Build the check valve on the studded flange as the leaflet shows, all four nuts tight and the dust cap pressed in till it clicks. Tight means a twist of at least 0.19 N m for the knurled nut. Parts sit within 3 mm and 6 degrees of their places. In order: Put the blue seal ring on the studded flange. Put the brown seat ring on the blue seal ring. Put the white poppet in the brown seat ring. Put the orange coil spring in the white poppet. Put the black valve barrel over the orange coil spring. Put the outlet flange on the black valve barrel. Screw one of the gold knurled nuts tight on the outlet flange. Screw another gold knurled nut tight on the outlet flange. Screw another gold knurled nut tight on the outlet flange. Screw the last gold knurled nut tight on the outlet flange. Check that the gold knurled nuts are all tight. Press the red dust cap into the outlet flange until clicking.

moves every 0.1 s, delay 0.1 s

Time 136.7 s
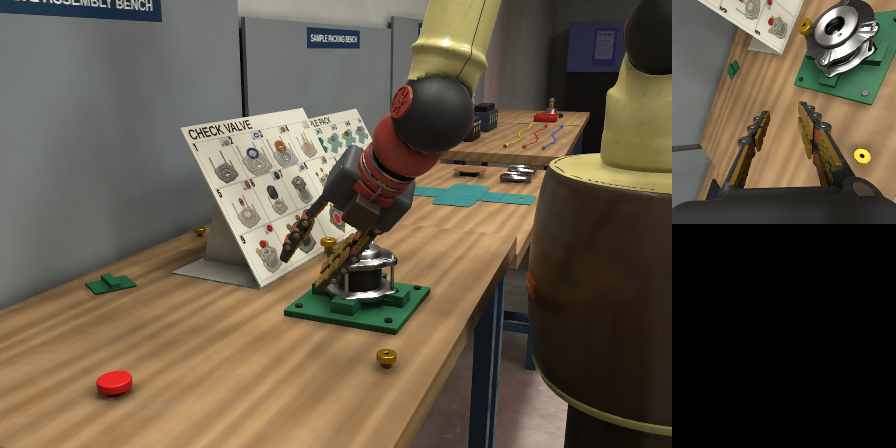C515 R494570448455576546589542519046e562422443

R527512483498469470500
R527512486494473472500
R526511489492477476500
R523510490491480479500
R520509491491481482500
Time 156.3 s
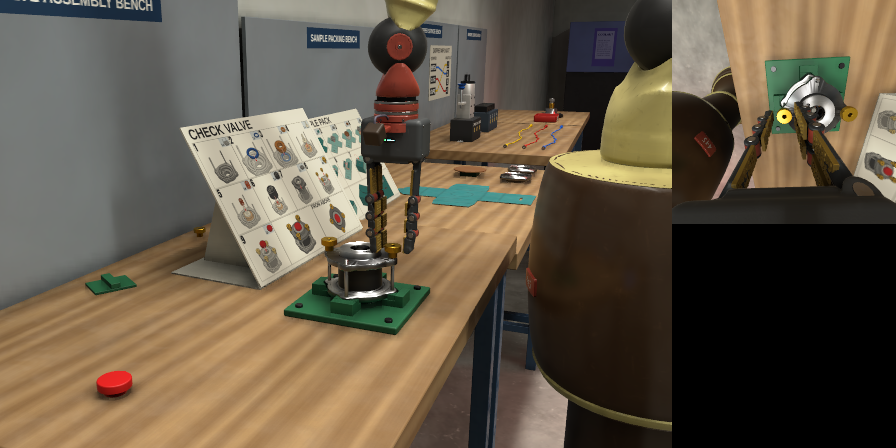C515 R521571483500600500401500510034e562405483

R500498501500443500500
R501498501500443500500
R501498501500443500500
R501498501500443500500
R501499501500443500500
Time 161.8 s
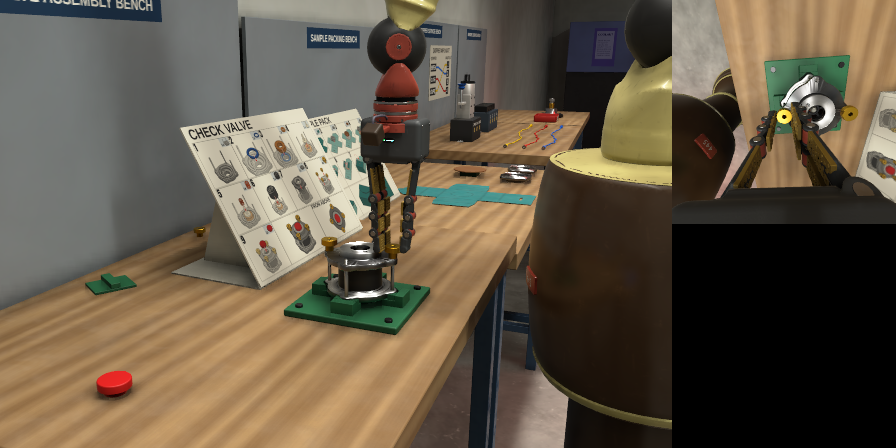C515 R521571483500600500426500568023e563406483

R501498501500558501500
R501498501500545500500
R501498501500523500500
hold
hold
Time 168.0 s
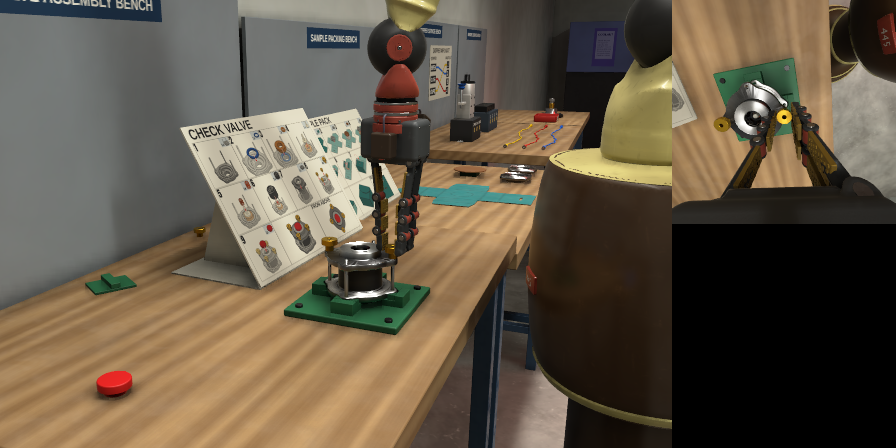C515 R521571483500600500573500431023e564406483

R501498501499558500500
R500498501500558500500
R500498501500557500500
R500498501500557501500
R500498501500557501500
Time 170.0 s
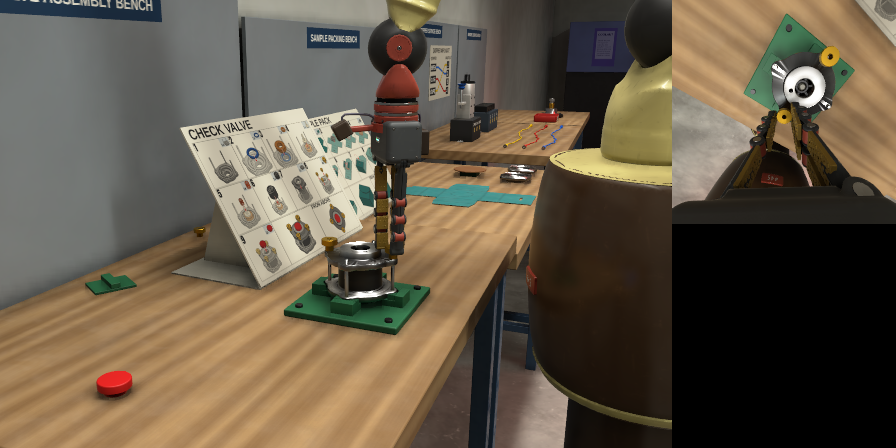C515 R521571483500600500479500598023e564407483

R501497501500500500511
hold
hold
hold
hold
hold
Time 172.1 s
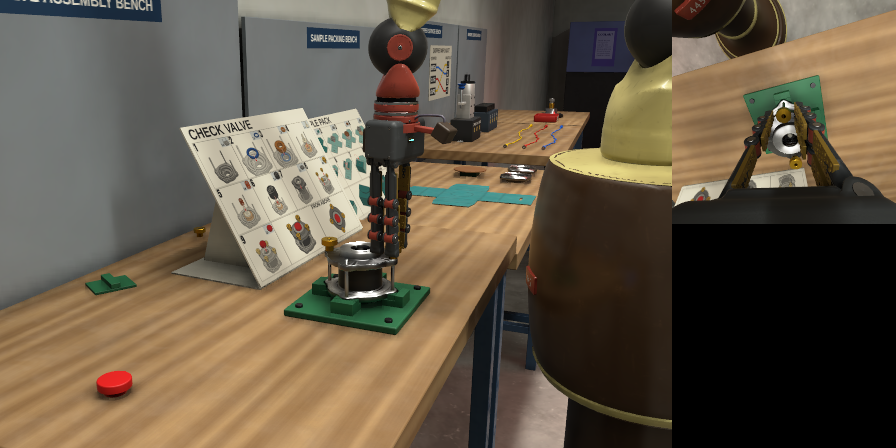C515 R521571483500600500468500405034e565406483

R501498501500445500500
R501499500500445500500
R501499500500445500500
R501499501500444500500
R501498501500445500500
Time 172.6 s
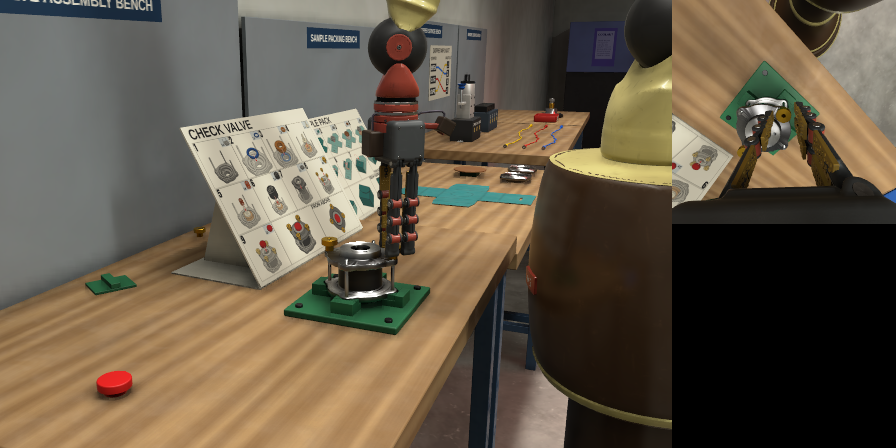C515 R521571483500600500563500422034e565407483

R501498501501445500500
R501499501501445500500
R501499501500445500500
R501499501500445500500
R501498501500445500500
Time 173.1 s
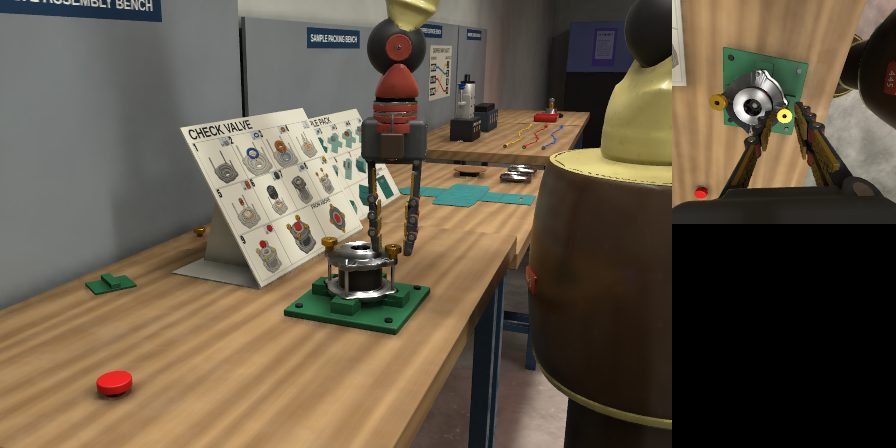C515 R521571483500600500599500511034e564407483

R502498501500445500500
R502498501500448500466
R501499501500467500500
hold
hold
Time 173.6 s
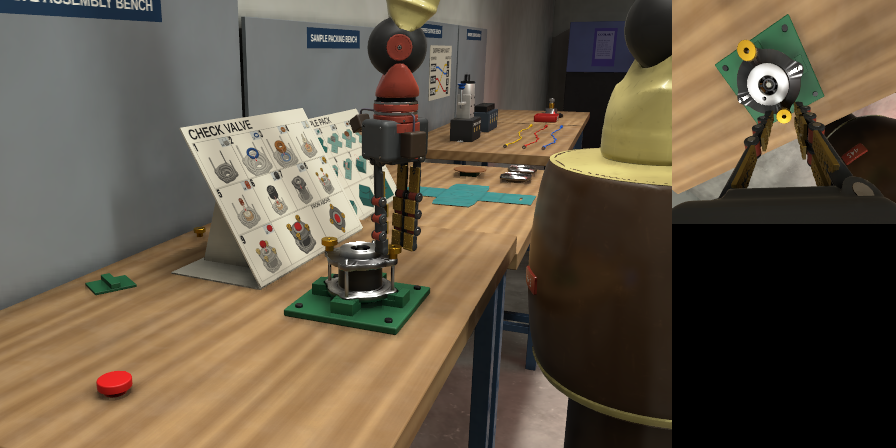C515 R521571483500600500576499565027e564407483

hold
hold
hold
hold
R501498501500503501500
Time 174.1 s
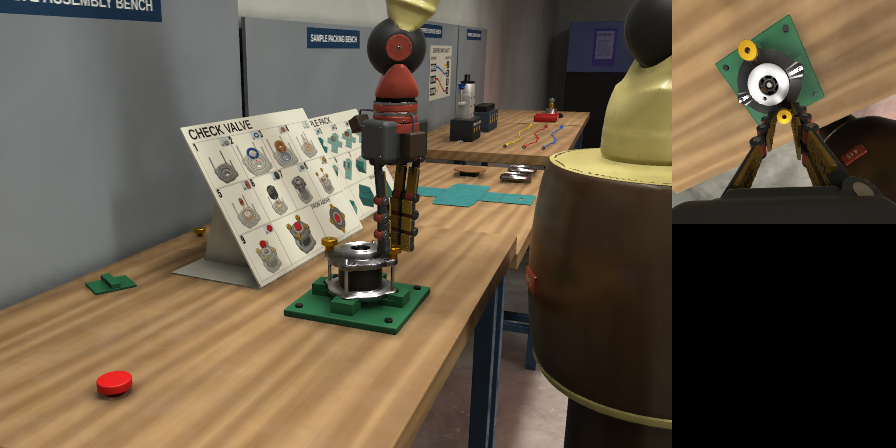C515 R521571483500600500577499564023e564407483

R501498501500522501500
R501498501499543500500
R501498501499554500500
R501498500500556500500
R501498500500556500500
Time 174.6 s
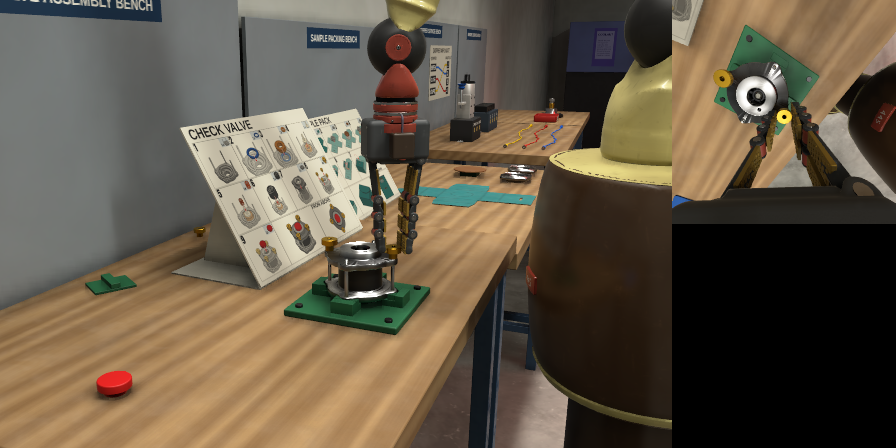C515 R521571483500600500599500488023e565407483

R501498500500557501500
R501498501500557501500
R501498501499556501500
R501498501499556500500
R501498500500556500500
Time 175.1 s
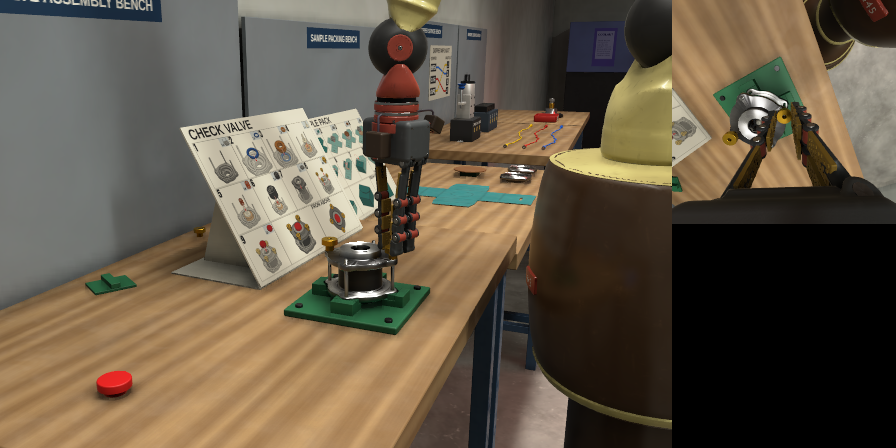C515 R521571483500600500551500414023e565407483

R500498500500556500500
R500498501500557501500
R500498501500557501500
R500498501500556501500
R500498501499556501500
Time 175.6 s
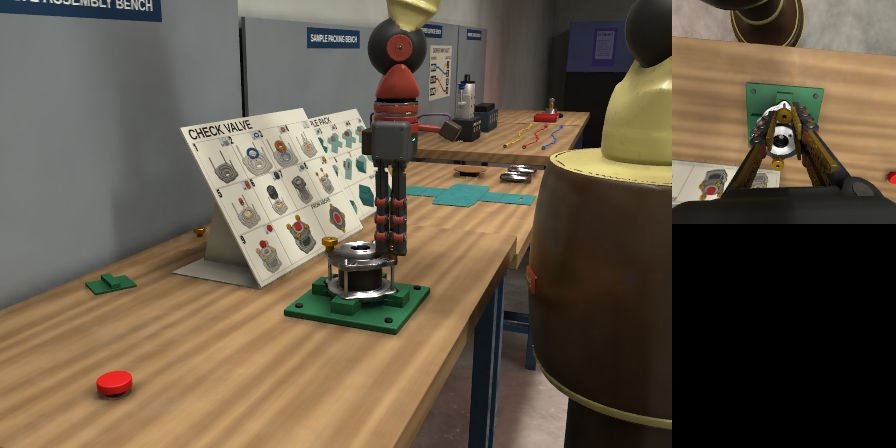C515 R521571483501600501453501412023e565407483

R500498501499556501500
R500498501500557501500
R500498501500557501500
R500498501500556501500
R500498502500556500500
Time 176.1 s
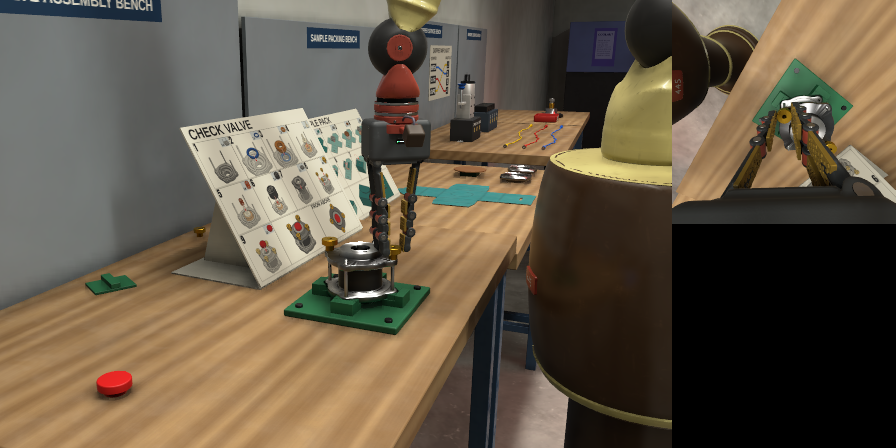C515 R521571483500600500400500494023e565407483

R500498502500556500500
R500498502500557501500
R500498502500557501500
R500498502500553501500
R500498501500534500500
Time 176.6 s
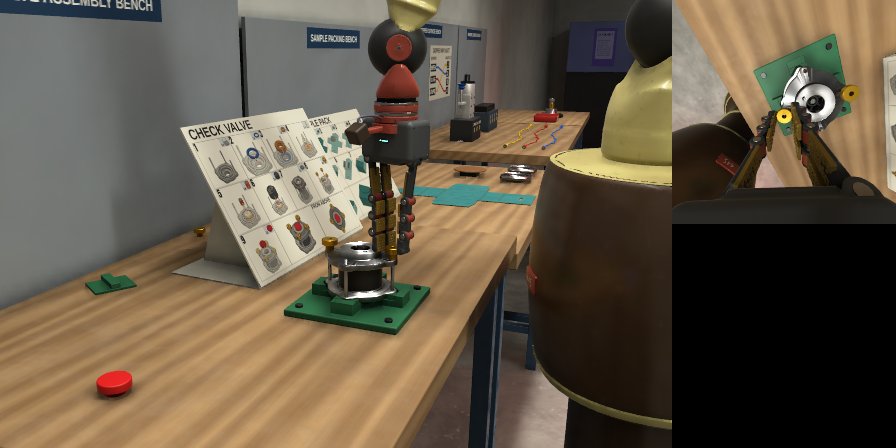C515 R521571483500600500447500585024e565407483

hold
hold
R501498502500500501500
hold
hold
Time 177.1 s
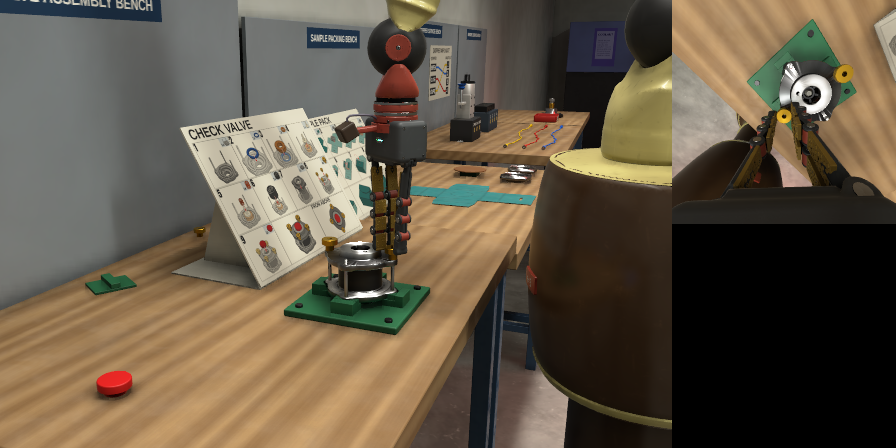C515 R521571483500600499452501588023e565407483

R500498502501500500511
hold
hold
hold
R501498501
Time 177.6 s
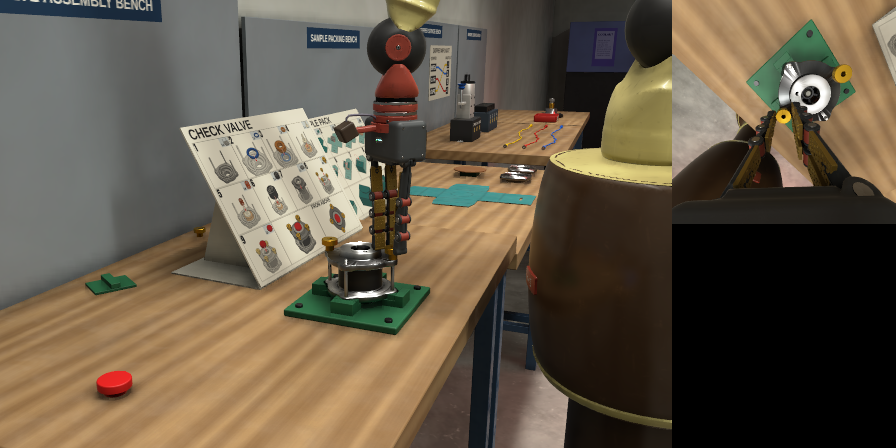C515 R521571484500600500452500588032e565407483

hold
hold
hold
hold
R502487501500499500500
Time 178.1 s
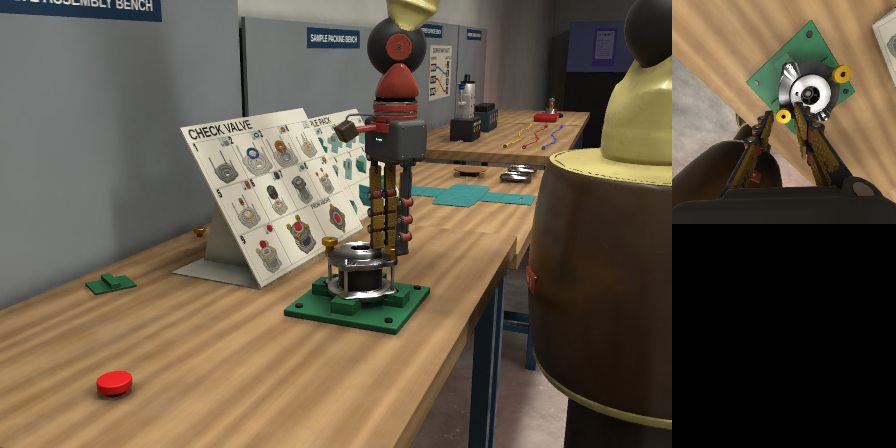C515 R521571483500600500452500587034e565407483

R502474501500497500500
R501458501500492501500
R502449501500486500500
R500441502500482500500
R498438505502480499500
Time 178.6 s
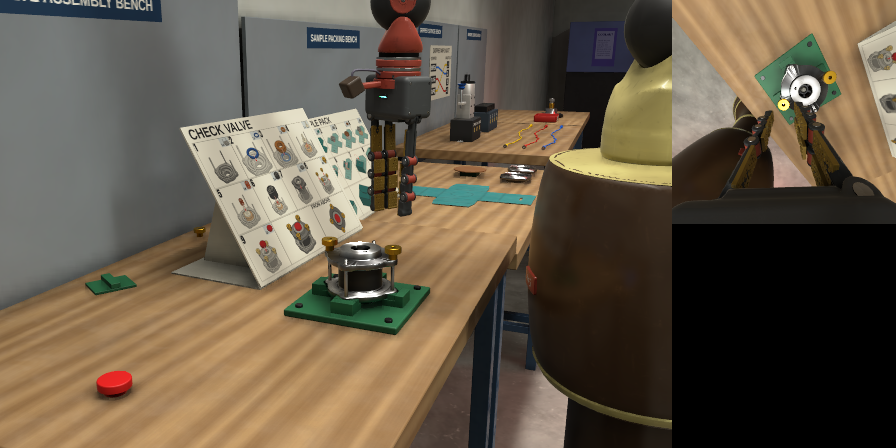C515 R521550483499600501437499577034e583396482

R494438514508477499500
R490441523514474499500
R485449533519473499500
R481456540524473498500
R479464543527475497500
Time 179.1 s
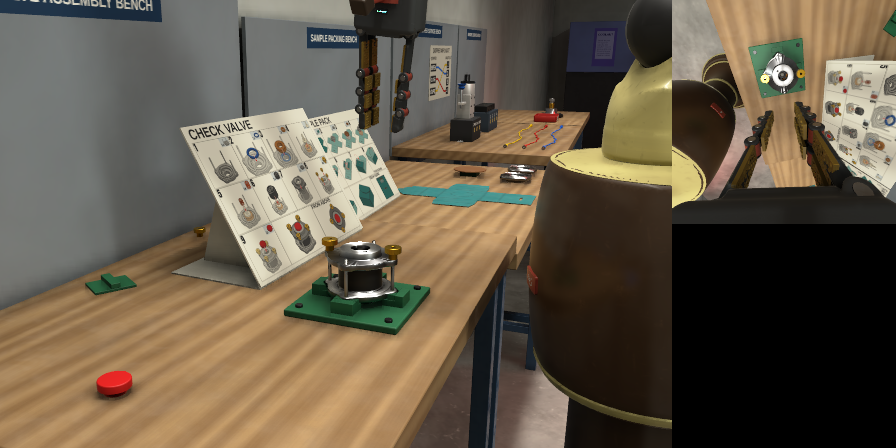C515 R514520498494595530408484535034e600389481

R478470544528476495500
R476474548528475491500
R475475552528473487500
R473478555526471481500
R473481557523470476504
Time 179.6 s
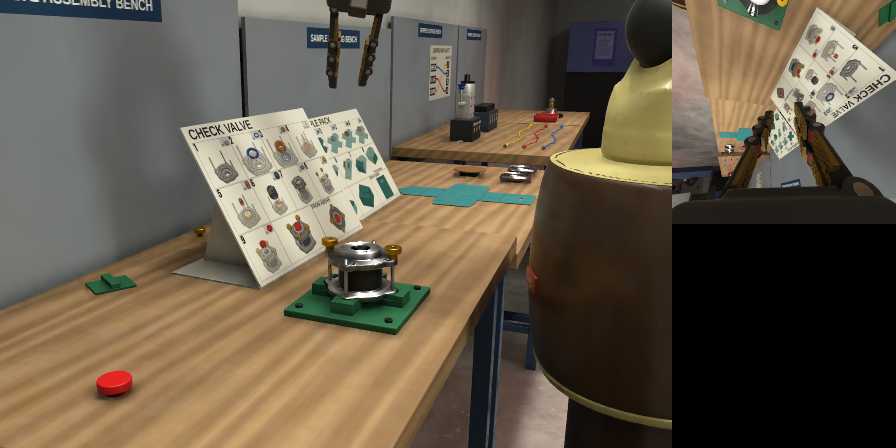C515 R500508524490575565402503482034e591391481

R473485558519470471500
R473488558516470467506
R473493557512471464500
R474496555508471462509
R474499554504471462500
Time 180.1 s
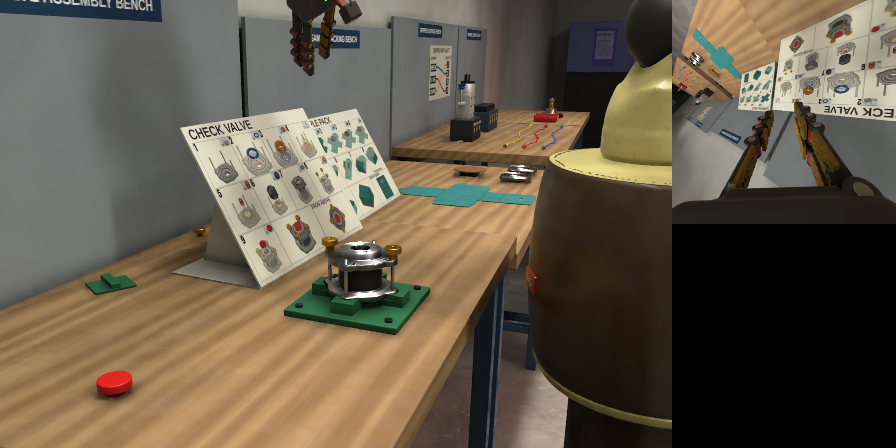C515 R485505552496566575444561444035e574395487

R475501553501472463511
R475504553498473465500
R476506552495473467500
R476509550491473470500
R477512548489474473500
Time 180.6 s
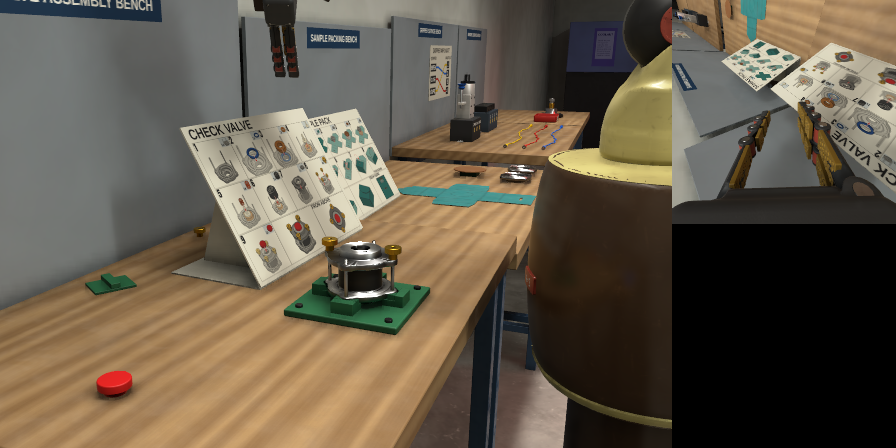C515 R472508579502574567517566427045e558403501

R478515547486475477500
R478519545483475481500
R478523544480475485500
R479528542479475488500
R480537539479475490500
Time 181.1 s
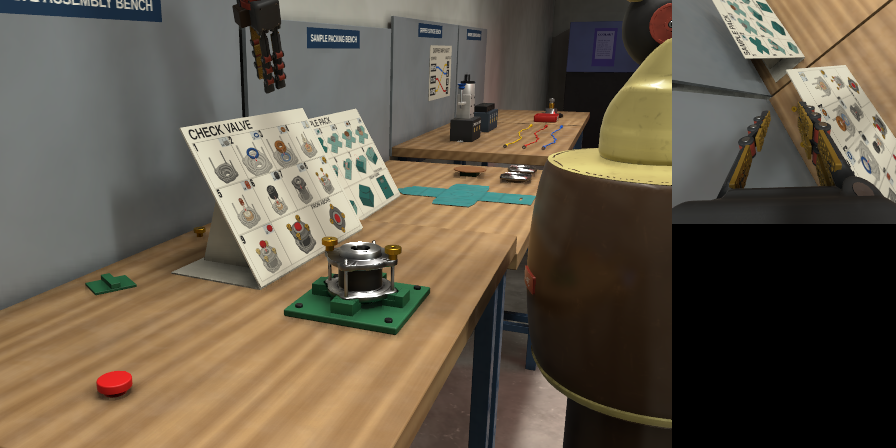C515 R461519600504590544562532428045e545418522

R483546534481475492500
R486555526485476494500
R490558520488478496500
R493560513491480497500
R496562510493481498500
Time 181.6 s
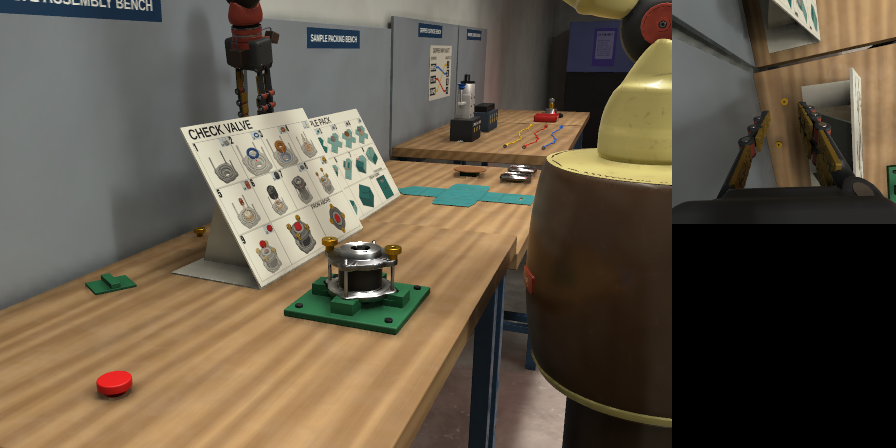C515 R453550614503598518590505457045e534447541

R497563507496483498500
R499563505497484499500
R499558502498486499500
R501551501499489499500
R501538499500492500500
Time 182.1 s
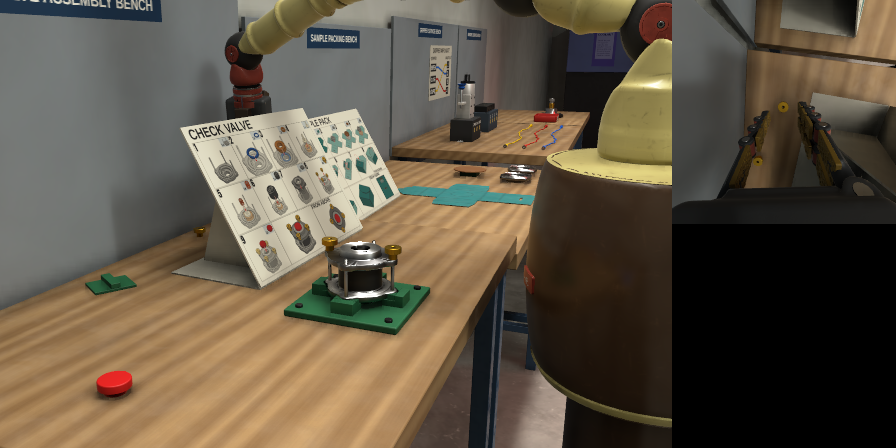C515 R452580617503599513598499480045e529470548

R502526498501494500500
R502512498
hold
R501497499500500501500
hold
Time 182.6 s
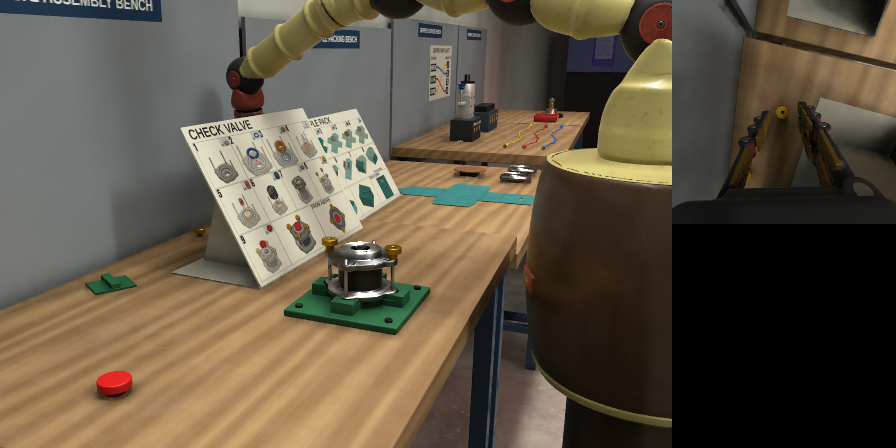C515 R452585616502599514599500484045e529474548

hold
hold
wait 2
R502498497
R502497496
hold
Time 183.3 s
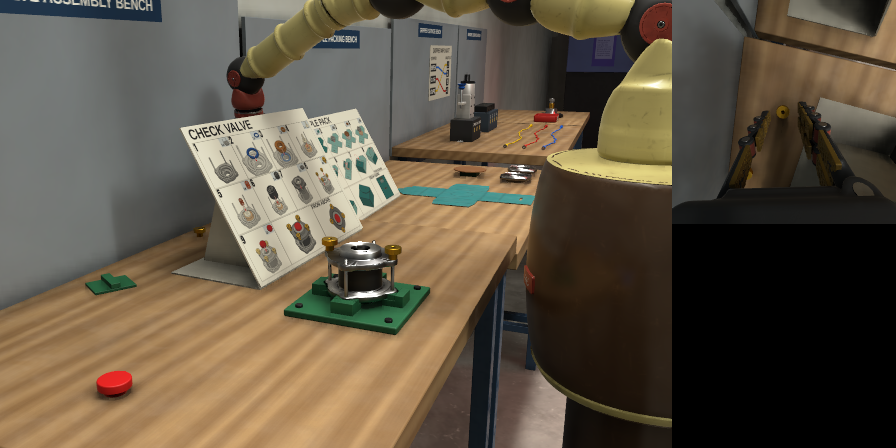C515 R452585616502599514599500484045e529474548

hold
hold
hold
R500504498
R499510497
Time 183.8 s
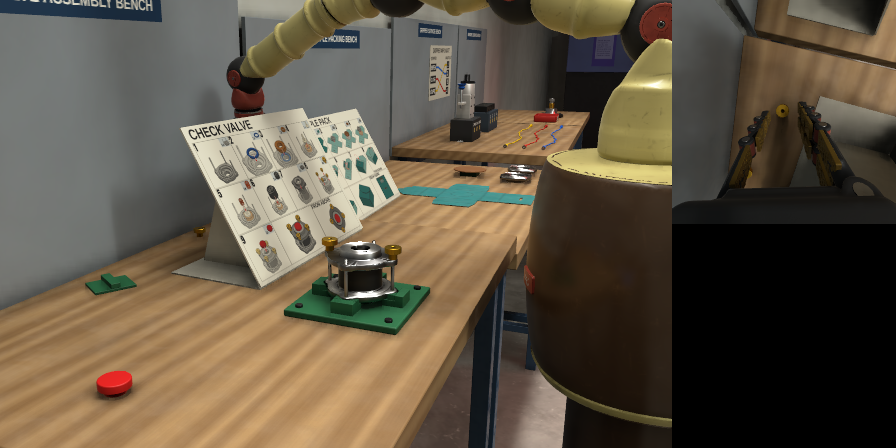C515 R452585616502599514599500484045e529475548

R500514497
R500512499
R502511500
R502509501
R502505500
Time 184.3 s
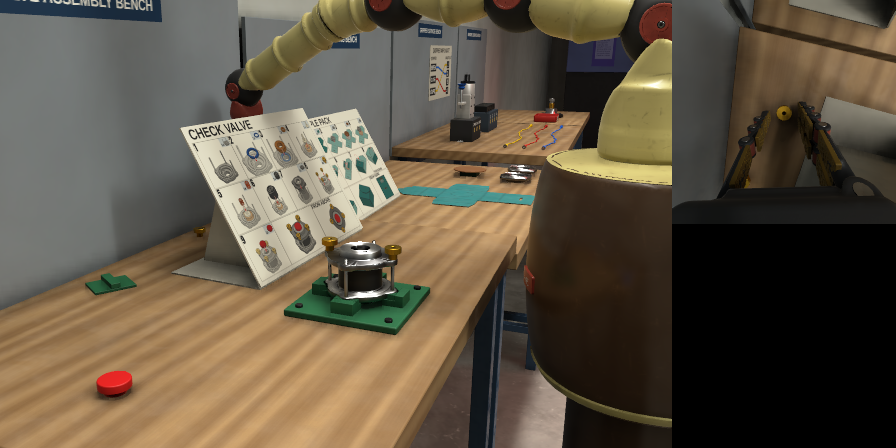C515 R451593616502599514599500484045e528481549

hold
R502497498
R502497498500500500460
R502497498500500500460
R502498499500500500460
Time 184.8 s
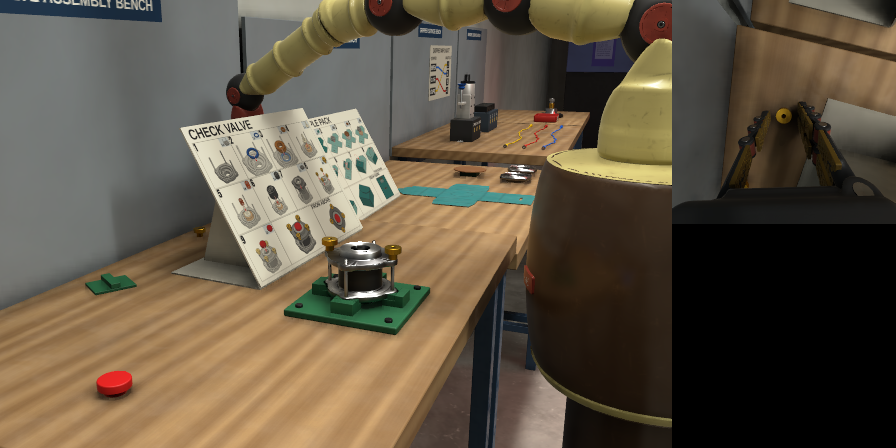C515 R451594616502599513599500484045e528482549

hold
R502498498
R501497498501500500460
R502497498501500500463
hold
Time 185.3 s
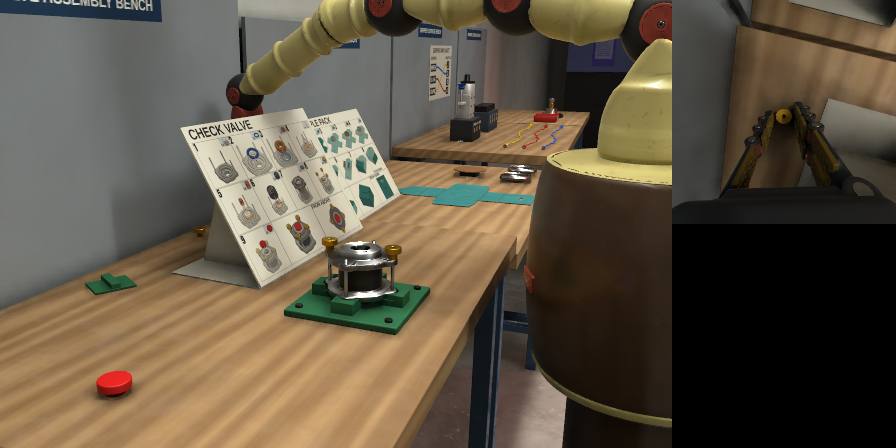C515 R451594616503599514599500484025e528482549

hold
hold
hold
hold
R501485498
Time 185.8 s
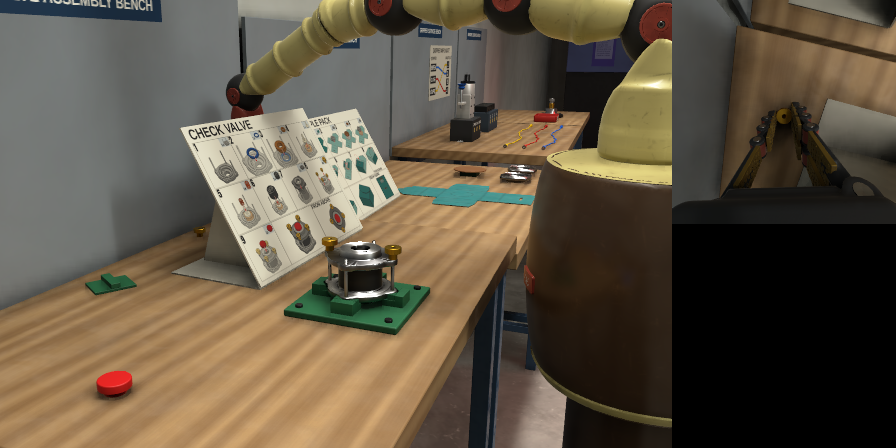C515 R451594616503599514599500484023e528482549

R501470498
R501453498
R504445497499500500500
R504436496
R504432496
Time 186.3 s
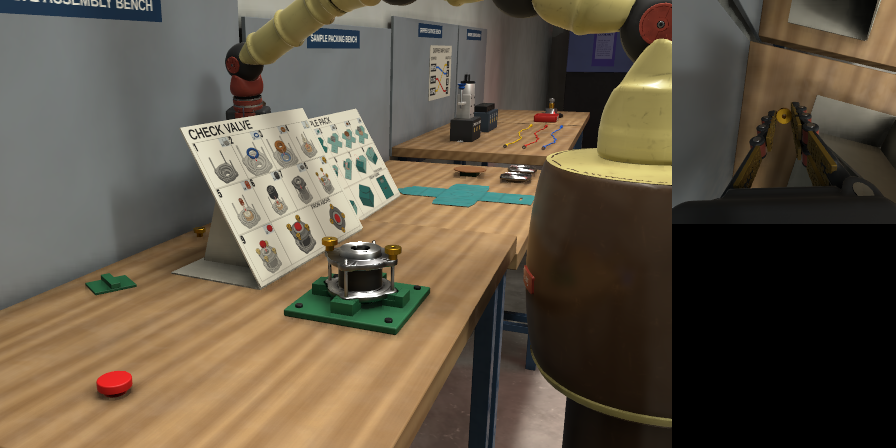C515 R452571616502599514599501484023e531464547

R504431493
R505432491
R506432489
R508432487
R511434482
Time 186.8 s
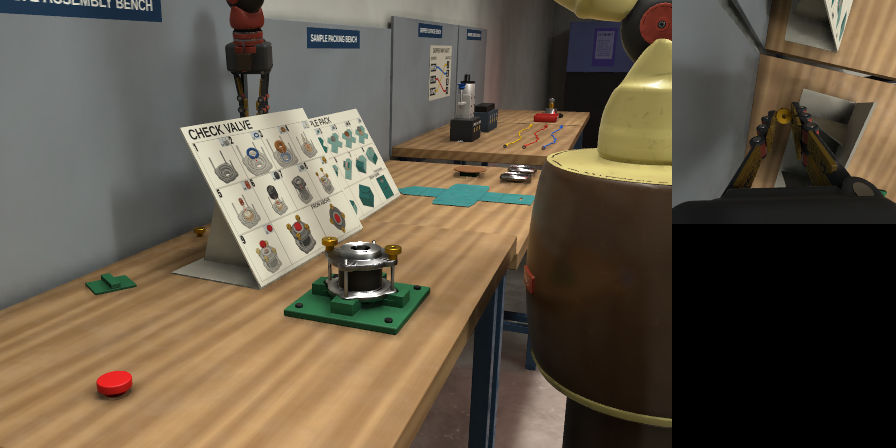C515 R454533611502599514599501484023e537443541

R514437476
R519443467
R523451459
R527462451
R529470446
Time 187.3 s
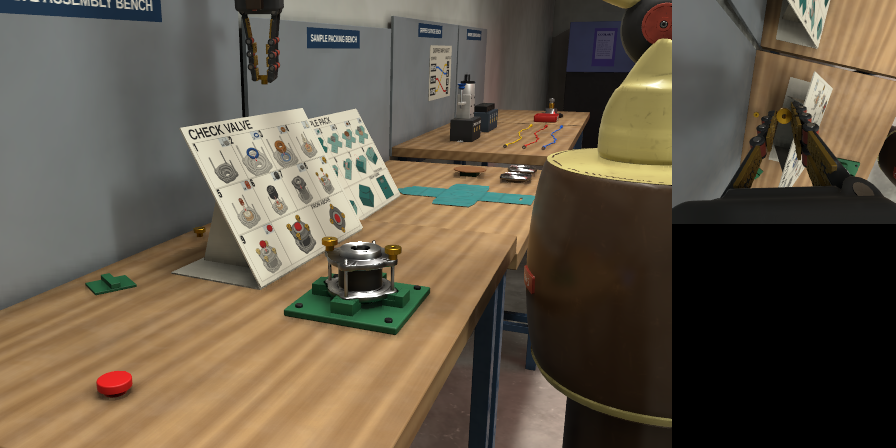C515 R464510594501599514599501484023e549417527

R531478442
R531483442
R532488441
R532492440
R533496439
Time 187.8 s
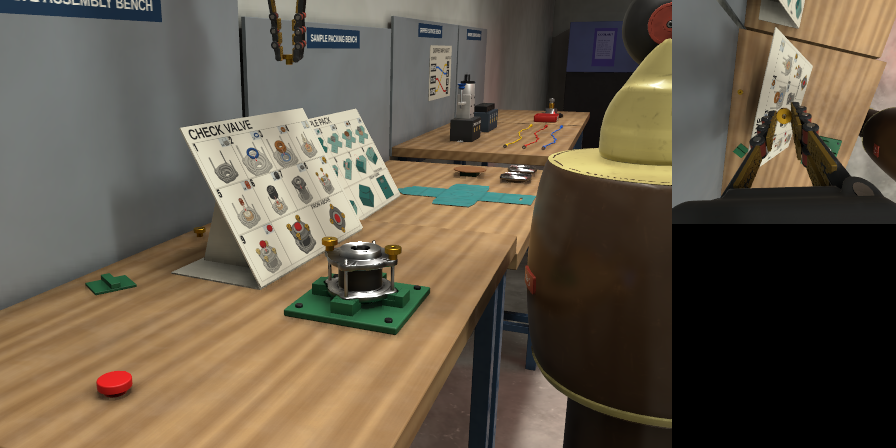C515 R481502561501599515599501484023e567398508

R532500440
R532504440
R532508440
R532513441
R531517443
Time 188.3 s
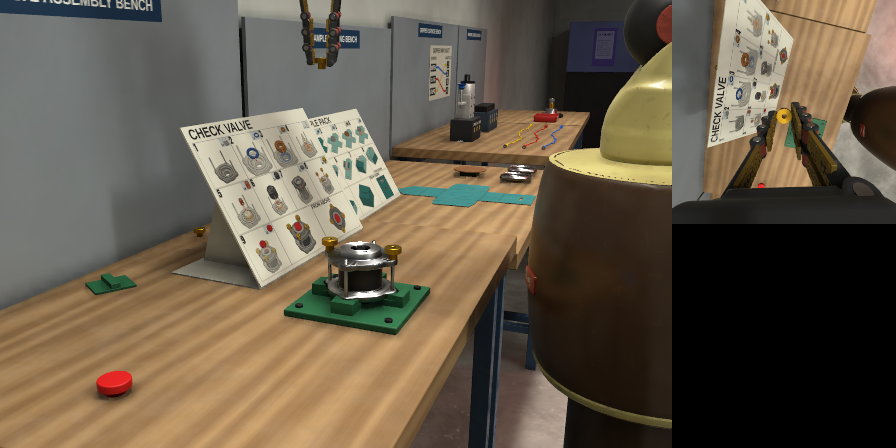C515 R496506533502599515599501484023e584389493

R530522444
R529527446
R527536451
R524543457e491503492
R519552467e478507495
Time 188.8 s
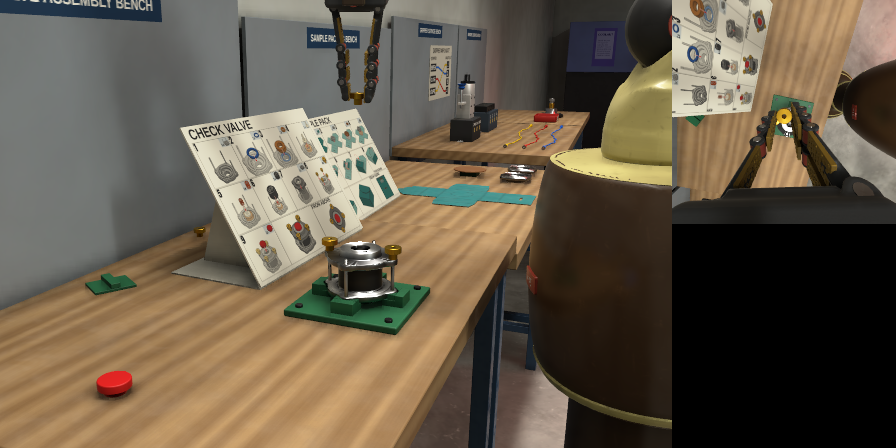C515 R510522507502599515599500484023e590388486

R513559476e466513498
R508565487e456520501
R504564495e451525503
R502560499e451527504
R502553500500500501500e454527503
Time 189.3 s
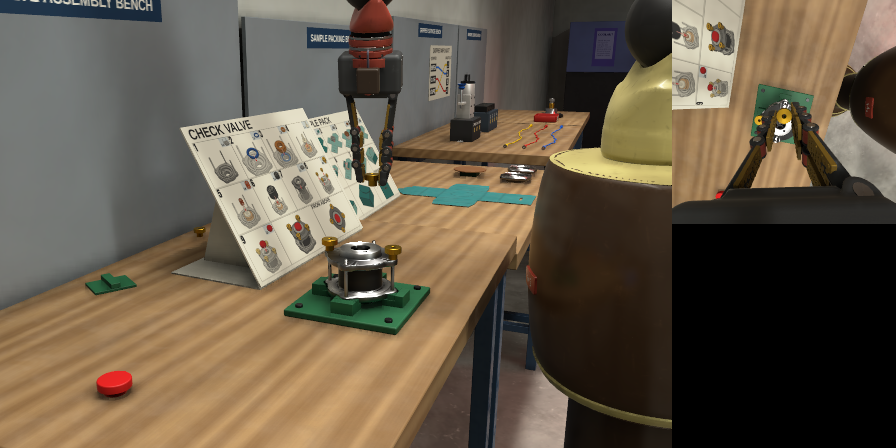C515 R514557500503599514599499484023e569398486

R502541500
R502529500
R502514501
R502504501
hold
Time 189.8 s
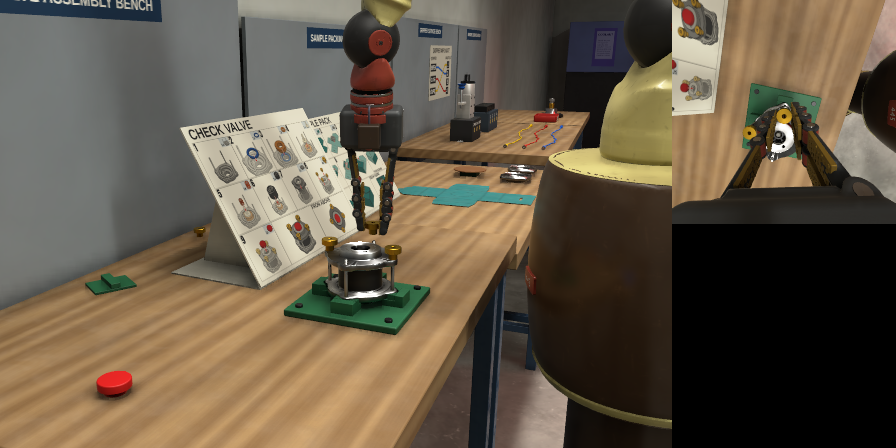C515 R514568500503599514599500484023e559405487

hold
hold
hold
hold
R500499502
R500500503
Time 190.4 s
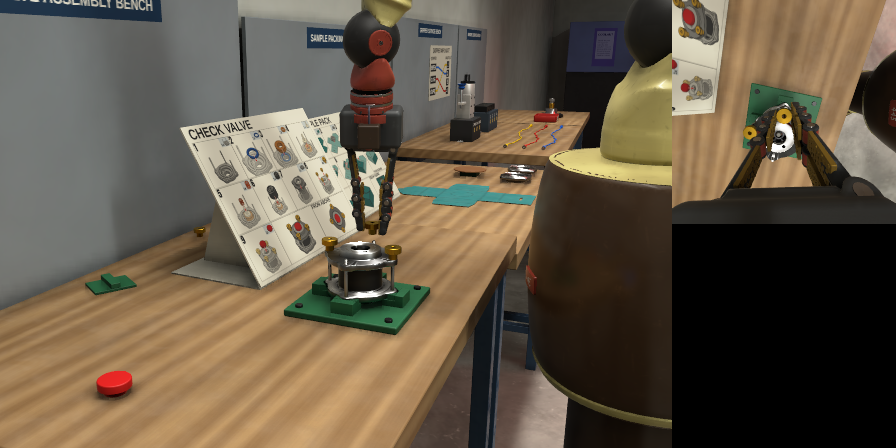C515 R514568500503599514599500484023e558405487

hold
hold
hold
R503503501e500507500
R504507501
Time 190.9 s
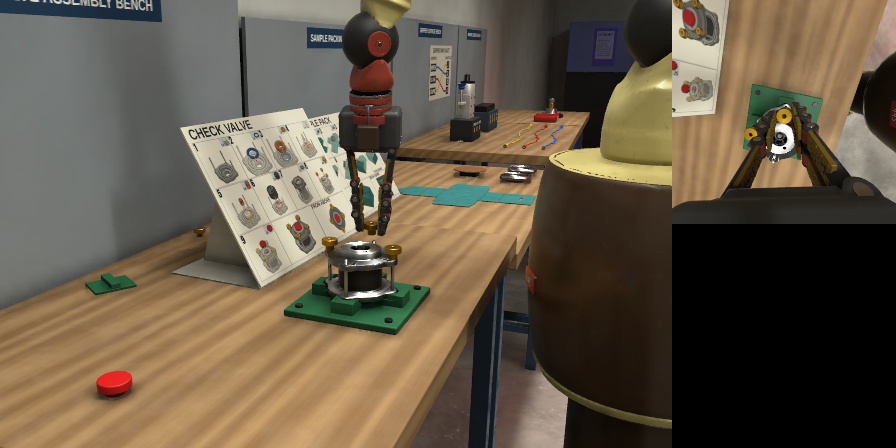C515 R514569500502599514599500484023e558406487

R504507500
R501503500
R502504501
R501504501
hold
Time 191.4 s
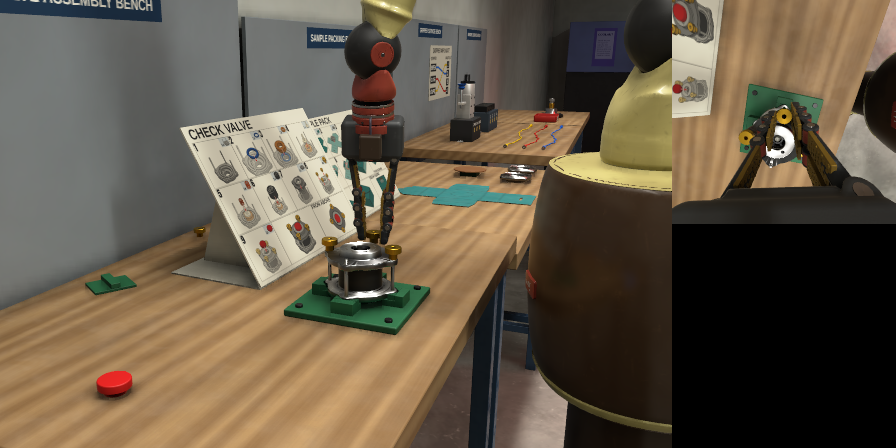C515 R515572500503599514599500484023e557408487

hold
R501502501500500500511
hold
hold
hold
hold
